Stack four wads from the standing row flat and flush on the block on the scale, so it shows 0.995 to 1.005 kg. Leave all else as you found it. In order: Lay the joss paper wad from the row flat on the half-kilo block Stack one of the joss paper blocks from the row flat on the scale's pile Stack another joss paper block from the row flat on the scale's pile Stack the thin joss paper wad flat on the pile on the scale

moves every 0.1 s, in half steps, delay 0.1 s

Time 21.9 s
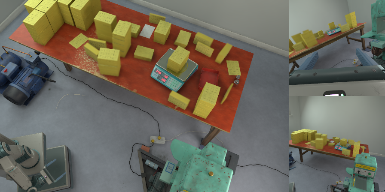C563 R357940322574507567564524427110e282869330

hold
R500498500
R500492500e500492500
R500482500e500482500
R500472500e501470498
R500464500e501464498
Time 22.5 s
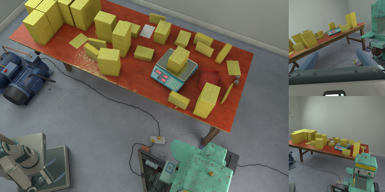C563 R357939322574507567564524427110e282867330

R500456500e500458500
R500450500e496454505
R500444500e494454508
R500450500e496454505
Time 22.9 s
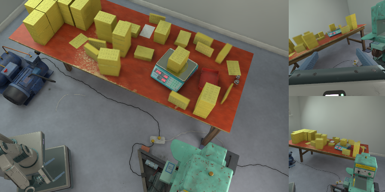C563 R357930322574507567564524427110e281859330

R500452500e499456502
R500456500e500456500
R500458500e501456498
R500458500e501456498
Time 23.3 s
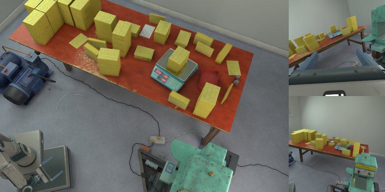C563 R357920322573507567564524427110e281850331

R500454500e500456500
R500454500e500456500
R500458500e501456498
R500458500e501456498
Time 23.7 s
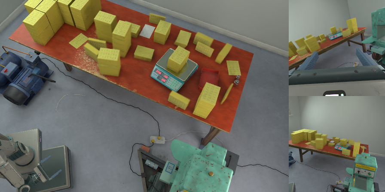C563 R357911322573507567564524427110e281841331

R500456500e501456498
R500454500e499454502
R500456500e500456500
R500458500e501456498
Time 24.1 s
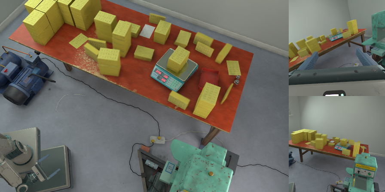C563 R357902322574507567564524427110e281832331

R500456500e500456500
R500456500e500456500
R500456500e500456500
R500456500e500456500
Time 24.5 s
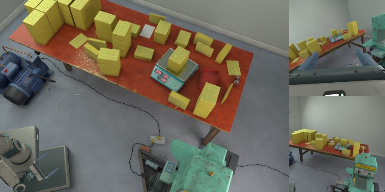C563 R357893322574507567564524427110e281823331

R500456500e500456500
R500456500e501456498
R500456500e501456498
R500456500e501456498
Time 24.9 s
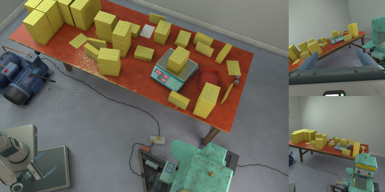C563 R357885322574507567564524427110e281814331

R500456500e500456500
R500456500e500456500
R500456500e500456500
R500460500e502456497
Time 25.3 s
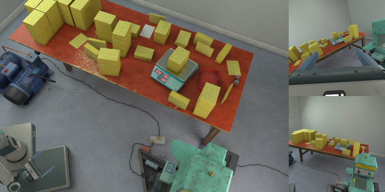C563 R357876322574507567564524427110e281805331

R500468500e507458490
R500478500e507470490
R500488500e502484497
hold
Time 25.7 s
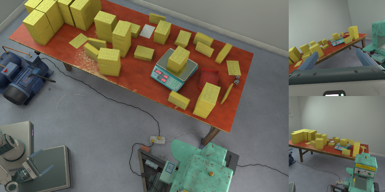C563 R357869322574507567564524427110e282797330

hold
hold
hold
R516502512494504505460
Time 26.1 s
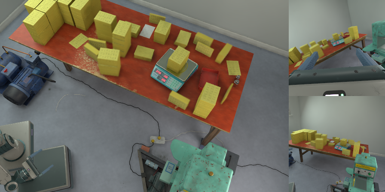C563 R357869322574507567564524427110e282797330

R534506525487510511460
R552510541483516517460
R559512548477520521478
R565514550475522524500
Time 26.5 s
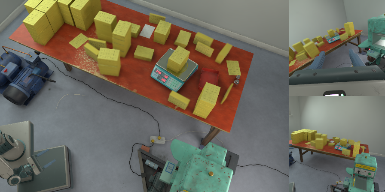C563 R364870327577519561557522421057e279795336

R567514551473522523500
R568514550473522523500
R566514548475522524500
R563512549475522524500
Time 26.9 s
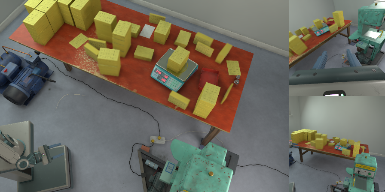C563 R377874337580542544542515410056e272794347

R561512549476522522500
R555512543477520521500
R547510537480516517500
R535506526485512511500
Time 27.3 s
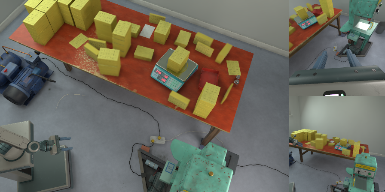C563 R389876347576559525528505404056e271794350

R524502518490508507500
R513500509495506504500
hold
hold
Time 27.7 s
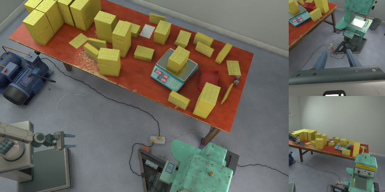C563 R394877350575564517522500402056e274794350

hold
hold
B501500501
B505500505
B512500512
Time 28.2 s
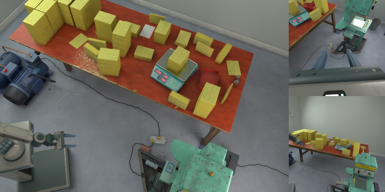C563 R394877350575564517522500402056e274794350

B519500519
B525501526
B530501532
B536501537
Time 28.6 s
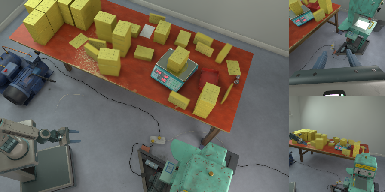C563 R401877360574564521528500404056e280794352

B542502541
R501502501 B548502547
R500500503 B553503553
R500500503 B558503556
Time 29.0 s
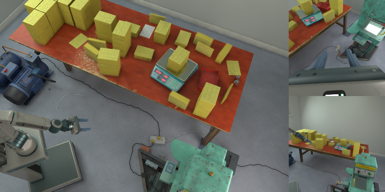C563 R414877382571564530539500408056e294794359

R501500501500498500500 B562504562
B566504564
R501500502 B569504568
B572505570
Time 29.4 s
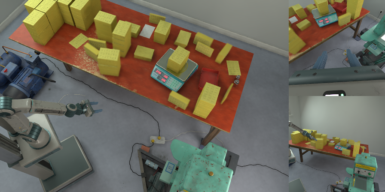C563 R429877417564564542555500417056e315794373

R499500503 B574505575
B576506577
B578506577
B580506578
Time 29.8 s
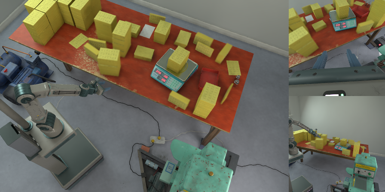C563 R438877462554564555572500430056e335794394

B580506577
B579506578
B579506578
B578506576
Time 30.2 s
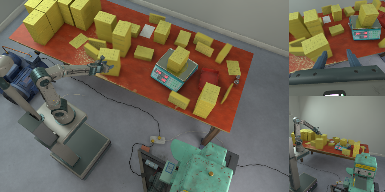C563 R438877510540564565585500448056e353794421

B576506574
B574506573
B571505569
B568505566
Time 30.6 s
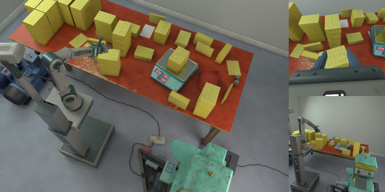C563 R428877555525564572594500467056e363794450

B564504562
B561504559
B556504554
B551503551
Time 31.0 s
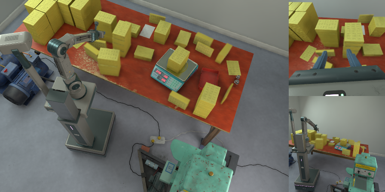C563 R412877590512564576599500484056e367794476

B546503544
R501498496 B541502537
B535502532
B529501525
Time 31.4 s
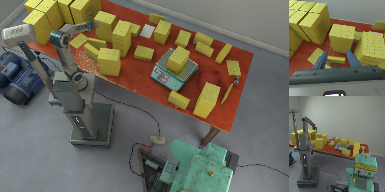C563 R396877614502564577600500497056e366794496

B523501519
R501500498 B517501512
R503500499500502500500 B510501508
hold
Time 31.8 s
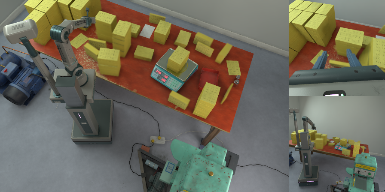C563 R389877624498564577600500503056e365794506

R501498498500500500500
hold
hold
B500500500
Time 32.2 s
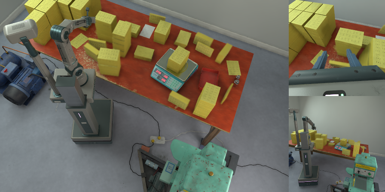C563 R390877624498564577600500502056e365794507

E492504
E471514
E439529
E404546
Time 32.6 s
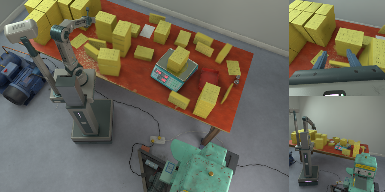C563 R390877624498564577600500502056e365794507

E374560
E353571
E343575
E345575
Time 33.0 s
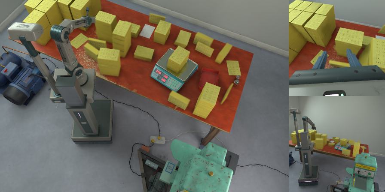C563 R390877624498564577600500502056e365794507

E358568
E383556
E416540
hold
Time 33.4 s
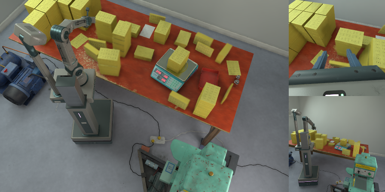C563 R390877624498564577600500502056e365794507

hold
hold
hold
hold
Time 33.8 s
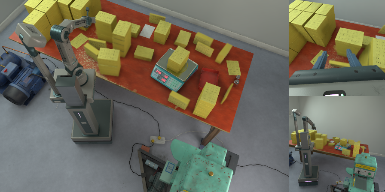C563 R390877624498564577600500502056e365794507

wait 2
R499506501500510500494
R499514504500520500500
R495522506500530500500
R495528509500536500500
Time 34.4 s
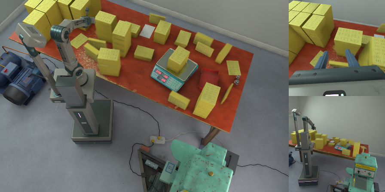C563 R389878624503564577600500496050e365794507

R492530509500538500500
R493532507500540500500
R493532507501540501500
R493532507501540501500
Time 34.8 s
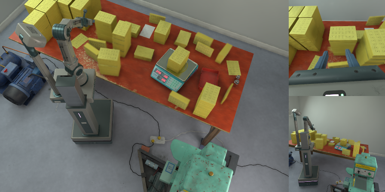C563 R388884626523564573596500471050e367795511

R493534507500538500500
R492534506499538501500
R492534506499540501500
R489534506500540500500
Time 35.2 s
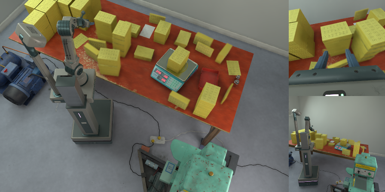C563 R387891627541564565584500446050e372796522

R489536506500540500500
R489538506500540500500
R489538506500540500500
R487540507500538500500
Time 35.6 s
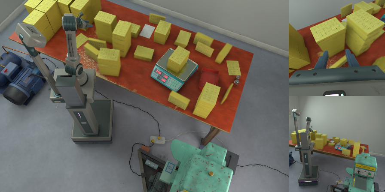C563 R384898629557564551566500425050e376801537

R485542508500538500500
R483544506500540500500
R482544508500540500500
R482546508499538501500
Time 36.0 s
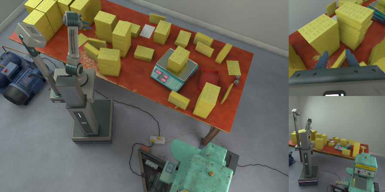C563 R381906630569564533543500410050e375810554

R480548509499538501500
R478552509500540500500
R475558509500540500500
R471562511500538500500
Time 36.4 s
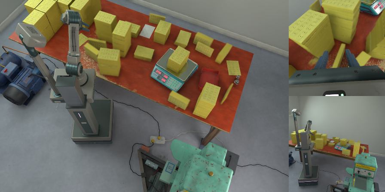C563 R378916632575565513517500401050e372821568

R468570514500538500500
R464576518500538500500
R465578519500530500500
R468570519500522500500
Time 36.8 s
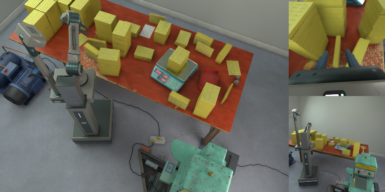C563 R371929634576564492489500401050e366837582

R475554515500512500500
R482536510500506500500
R490518505
hold
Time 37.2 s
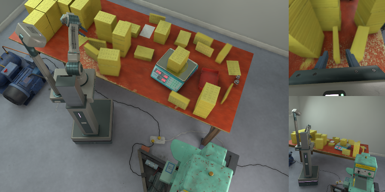C563 R366941637575564483478500402050e361850589

hold
hold
R511530502501500501506
R520562505e512538517
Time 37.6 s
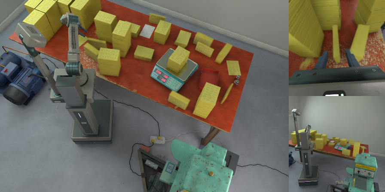C563 R365942638575564483478500402050e361850589

R528586502e515554522
R528588499
R527580495
R521566495
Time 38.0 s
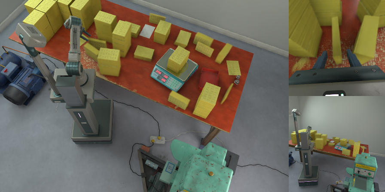C563 R371959638575564483478500402056e363859593

R514546497
R507528498
R504512498
hold
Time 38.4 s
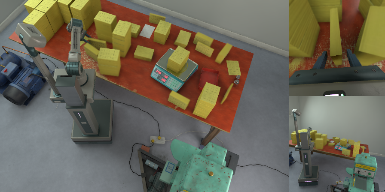C563 R373967637575565483478500402056e364866595

R500500500
R500500500500500500460
R500500500500500500460
R500500500500500500460
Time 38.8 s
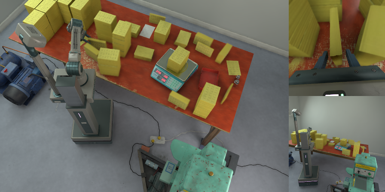C563 R373967637575565484478500402036e364866595

R500500500500500500482
hold
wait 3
R500472500
R500440500
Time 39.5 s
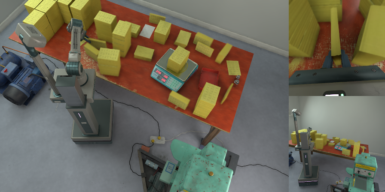C563 R373967637575565484478500402021e364866595

R500406500
R500390497
R499380499
R500378500e513426466
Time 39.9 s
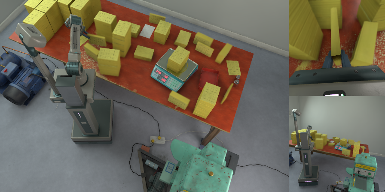C563 R373948637574565484479500402021e365854591

R500380500e513432466
R501380499e510436463
R500380497
R500380497
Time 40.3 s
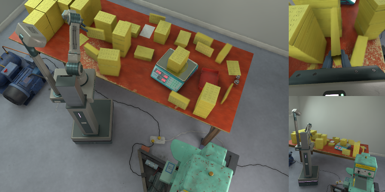C563 R373924637574565484478500402021e367840584

R500380500
R504382501499500499500
R514382505496498499500
R530388506493496496500
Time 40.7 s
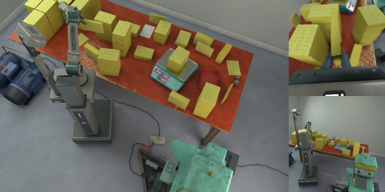C563 R374900637575565483479500402021e367828576

R554400513487492493500
R577416515481488491500
R598430510476486491500e536488488
R609444498474484489500
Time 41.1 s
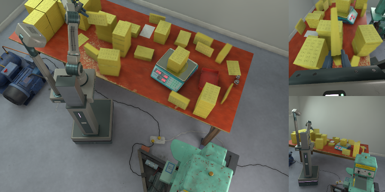C563 R385881640578560482484490402021e369823571

R616456485473484488500
R615464477471484487500
R615472471471482487500
R616478467471482487500
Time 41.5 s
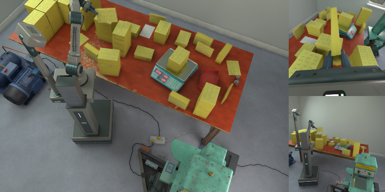C563 R408872637584550480494472404021e378819566

R613482461470482488500
R612486457470484488500
R610490453471484487500
R609494449471482487500e531478455
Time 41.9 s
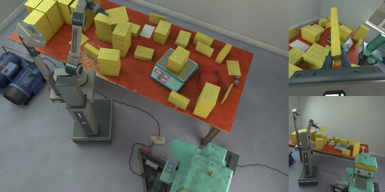C563 R431869629590539482503453412021e384814558

R604496445470482488500
R603498440470484488500
R601502436470484488500
R598504433471484490500
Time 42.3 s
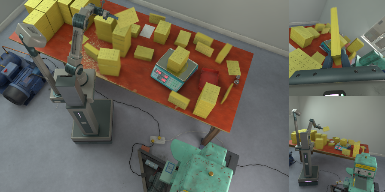C563 R453869618595528486508435424021e389810550

R596506431473482488500
R594508429471482487500
R594512432471484487500
R597512435471486490500
